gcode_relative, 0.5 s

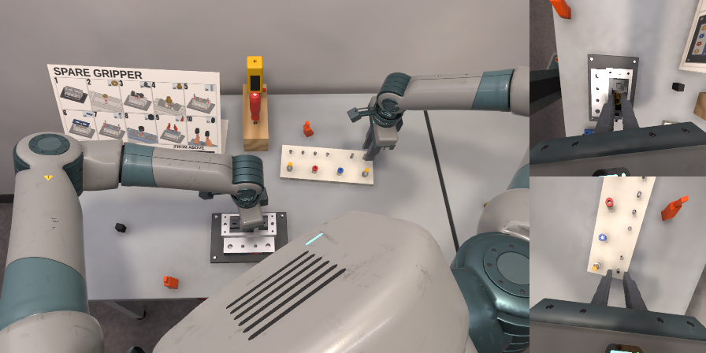R 525 -425 57, 0 0 -100, 96 -29 0, 26. L 424 -46 71, 0 0 -100, 100 -9 0, 14. Base. Camera 72 36 1053, 42 -15 -90, -31 -95 1

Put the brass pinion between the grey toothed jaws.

T1 G91 G1 X0.3 Y-0.3 Z-16.4
T2 G91 G1 X0.0 Y0.0 Z0.0 A0.0 B0.0 C0.0 S8.1
